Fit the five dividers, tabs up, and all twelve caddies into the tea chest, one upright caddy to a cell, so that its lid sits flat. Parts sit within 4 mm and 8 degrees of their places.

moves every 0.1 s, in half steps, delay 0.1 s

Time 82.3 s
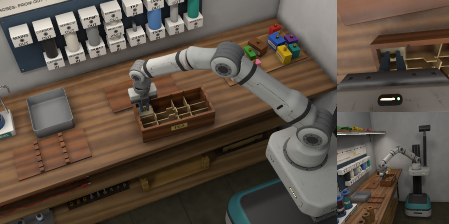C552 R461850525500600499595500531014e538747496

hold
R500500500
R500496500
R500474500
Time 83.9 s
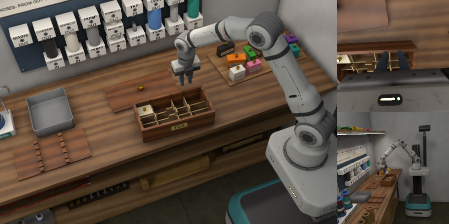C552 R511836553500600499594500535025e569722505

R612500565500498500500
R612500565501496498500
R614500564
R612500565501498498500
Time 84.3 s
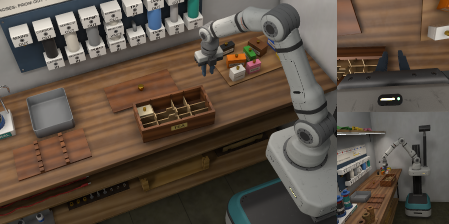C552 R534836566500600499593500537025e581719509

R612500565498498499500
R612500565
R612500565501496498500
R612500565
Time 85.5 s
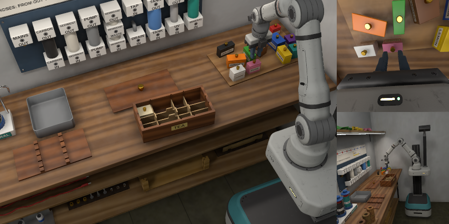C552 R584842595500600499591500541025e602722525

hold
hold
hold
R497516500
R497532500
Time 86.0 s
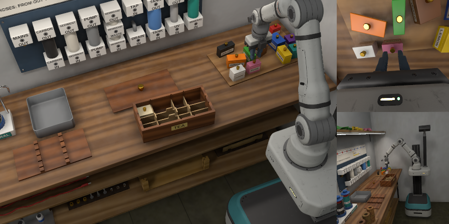C552 R584843595500600500591500541025e601723526

R500538500
R500532500
R500518500
R498506499500500500482
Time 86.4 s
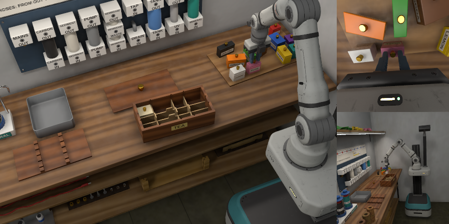C552 R584850595500600500591500541025e601726529

R500500500
hold
hold
hold
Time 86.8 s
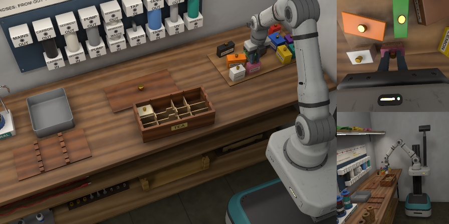C552 R584850595500600500591500541014e600726529

hold
R500496500
R500480500
R500458500
R500434497
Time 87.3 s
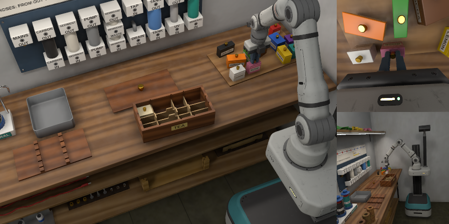C552 R584848595500600500591500541013e601724527

R497416497
R489406491
R476408482
R447430463
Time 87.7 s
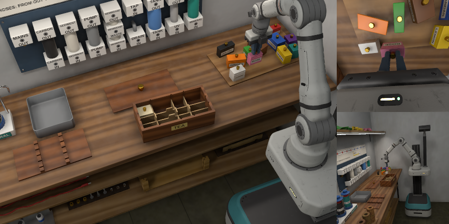C552 R583830593500600500591500541013e602717517

R420454446500502500500
R402478433
R396492428500502500500
R394500427499504502500
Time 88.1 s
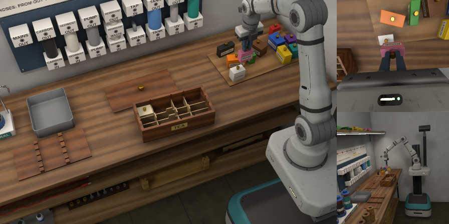C552 R566821582501600500592499540013e596713508

R393502426
R393500426499502502500
R394500427500502500500
R393500429
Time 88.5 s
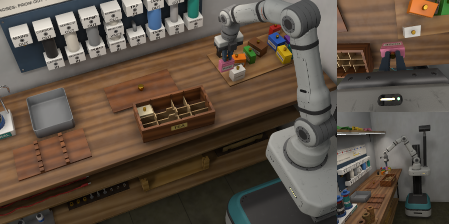C552 R543822567501600500592499538013e588713502

R393500429499504502500
R391500427
R393500426499502502500
R393500426500502500500
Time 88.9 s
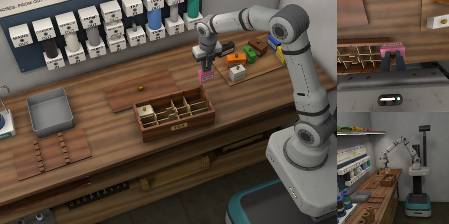C552 R520822552501600500593499536013e579715498

R394500427
R393500429499502502500
R393500429499504502500
R393500429
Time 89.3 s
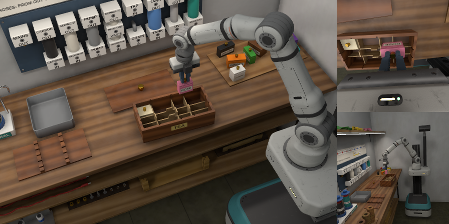C552 R498822536501600500594499535013e567720494

R394500427499502502500
R396500428499502502500
R402502433
R417510443500502500500
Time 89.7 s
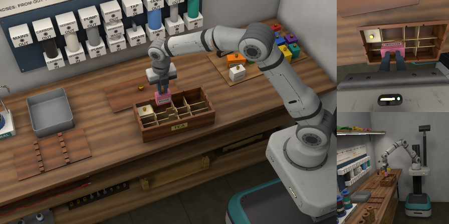C552 R475822521501600499594499533013e553728490

R435518456
R464522475499502502500
R488524493
R502520501
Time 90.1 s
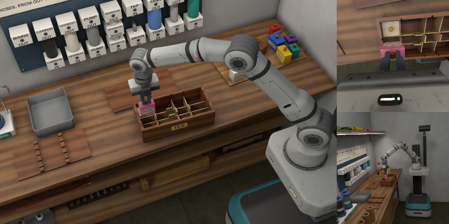C552 R464826514501600499595499532013e547733488

R502514501
R500508500
hold
hold
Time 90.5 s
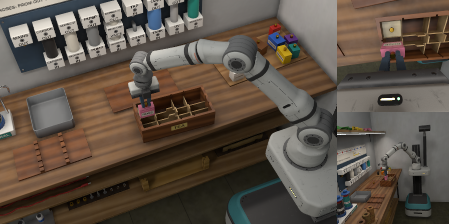C552 R464829514501600499595500532013e546734488

hold
R502506501503500500500
R500512503
R502518501
R502522501
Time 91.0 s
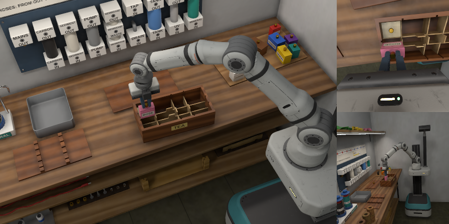C552 R464830514501600500595499532013e546734488

R500524500
R500524500
R500524500
R500524500
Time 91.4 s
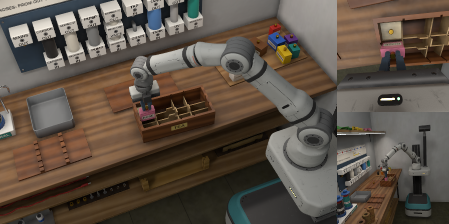C552 R464836514501600500595499532013e544736489

R500524500
R500526500
R500528500
R500532500
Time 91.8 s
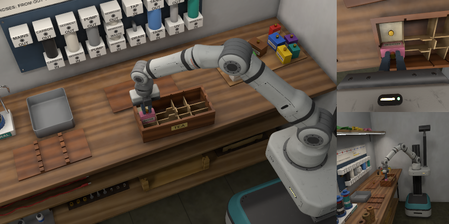C552 R464841514501600500595499532013e542739489

R500534500
R500534500
R500526500
R500518500
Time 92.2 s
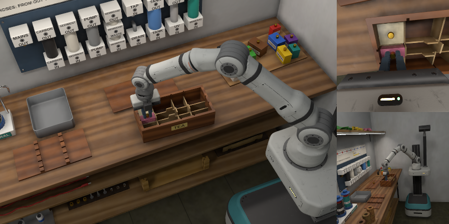C552 R464848514501600500595499532013e540741490

hold
hold
hold
R500502500500500500511
hold
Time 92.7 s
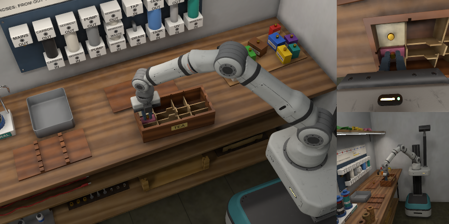C552 R464850514501600500595499532013e540742490

hold
R500500500
hold
hold
R500486500
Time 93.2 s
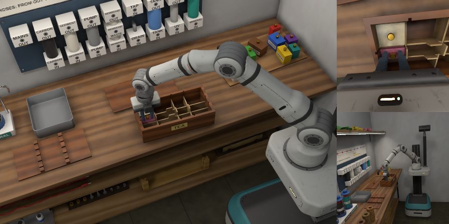C552 R464850514501600500595499532024e540742490

R500464500
R510444506
R526434519500498500500
R552442538
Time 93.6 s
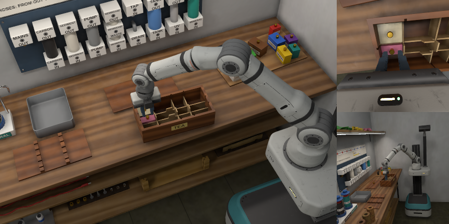C552 R465842515501600500595499532024e542739489

R577464554500498500500
R594486566500496500500
R601496572500496500500
R602500575500496500500
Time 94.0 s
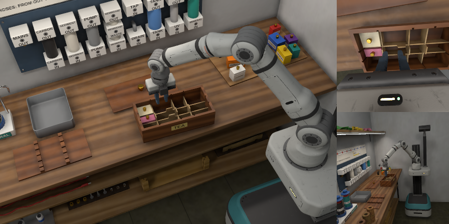C552 R485835528500600500594500534024e556727494

R603500573500496500500
R603500573498496499500
R603500573500496497500
R602500575501496498500
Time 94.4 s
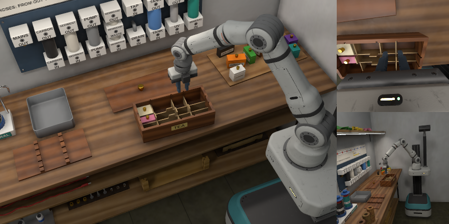C552 R506835544500600499593500537024e568721500

R601502572501496498500
R601500572500496500500
R603500573500496500500
R603500573501496498500
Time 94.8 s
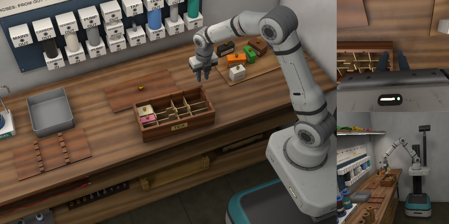C552 R528836559500600499592501540024e579718506

R602500575501496498500
R600502574498496499500
R601500572498496499500
R597502568501496498500
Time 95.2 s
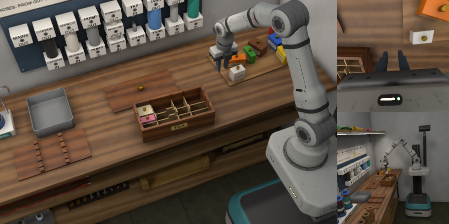C552 R550836574500600499590501543024e588718513

R586506562
R565514547501498498500
R538524529
R515528513
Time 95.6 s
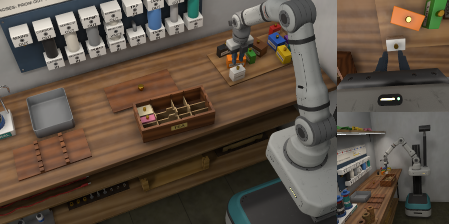C552 R564839584500600499590500544024e593720518

R505524504
R502516501
hold
hold
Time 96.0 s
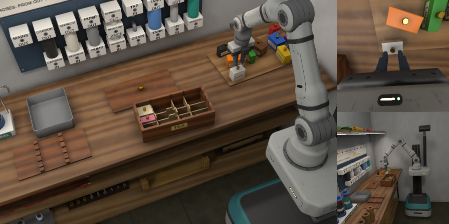C552 R565842585501600500590500544024e593721521

hold
R498516499
R498532499
R500540500
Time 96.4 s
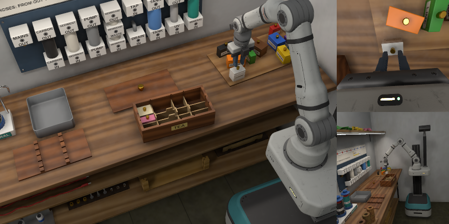C552 R564846584501600499590500544024e592723522

R500532500
R501518498
R500506500500500500482
hold
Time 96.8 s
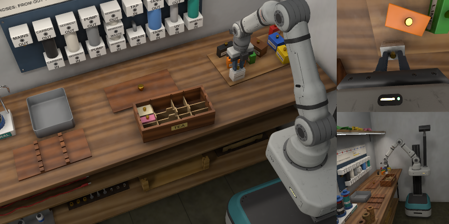C552 R565850584501600500590500544024e591725524

hold
hold
hold
hold
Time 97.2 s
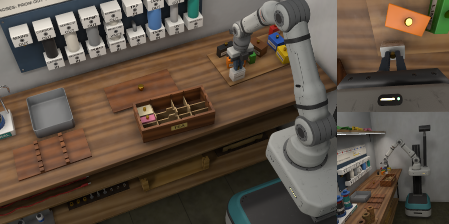C552 R565850585501600499590500544014e591725524

R500496500
R500478500
R500456500
R500430500
R498412496
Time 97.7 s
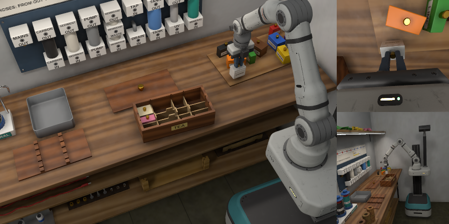C552 R565842585501600500590500544014e593721520

R487404487
R469408474
R440432450500502500500
R416460429500504500500
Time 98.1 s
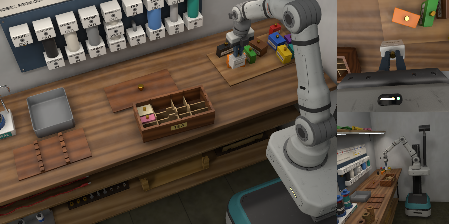C552 R558824579500600500590500544014e594714509

R403484416500504500500
R397496414500504500500
R396500413499504502500
R396500413499504502500
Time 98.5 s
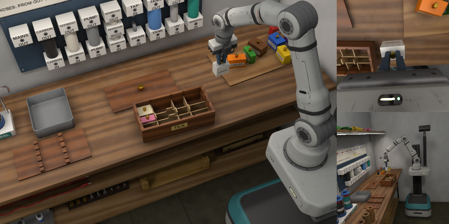C552 R537822562501600500591499541014e587713501

R396500413499504502500
R396500413499504502500
R396500413499504502500
R396502413499504502500
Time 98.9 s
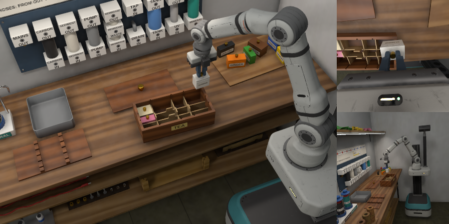C552 R515821543501600500592499538014e578714495

R396500413499504502500
R396500413500504500500
R396500413500506500500
R396502413
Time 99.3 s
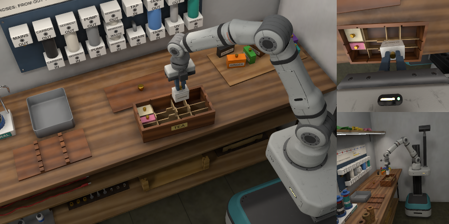C552 R493822525501600500594499535014e567718489

R396502415499504502500
R402502418499504502500
R414508428499504502500
R431514442
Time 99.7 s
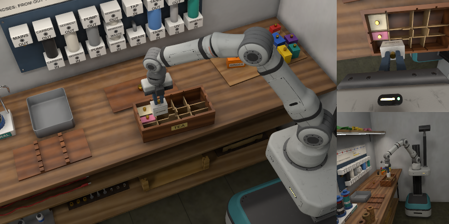C552 R474822510501600500595499533014e557724485

R460522467
R483528489
R500524500
R502516501
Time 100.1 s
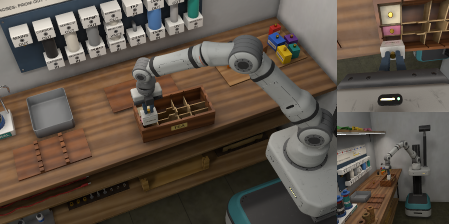C552 R467828504501600499595499532014e549730483

R502508501
hold
hold
hold
R500506500500502500500
